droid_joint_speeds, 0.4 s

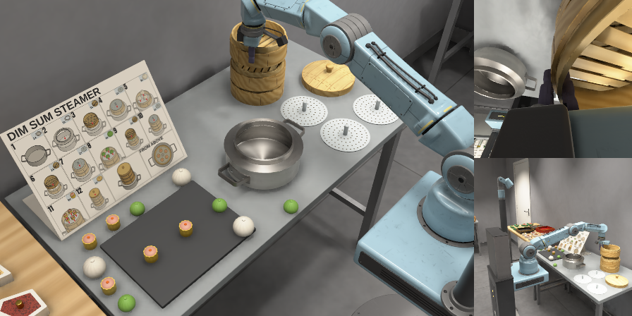R joints 5 67 0 34 -27 94 -64, 771 -67 187, 0 1 -100, 50 -87 -1, 10. Torso joints 535. Base. Camera -120 917 1085, 49 -51 -70, -72 -70 1

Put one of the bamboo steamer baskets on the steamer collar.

[-0.13, -0.52, 0.05, 0.98, 0.18, -0.59, 0.40, 1.00, 0.000, 0.000, 0.000, 0.000]
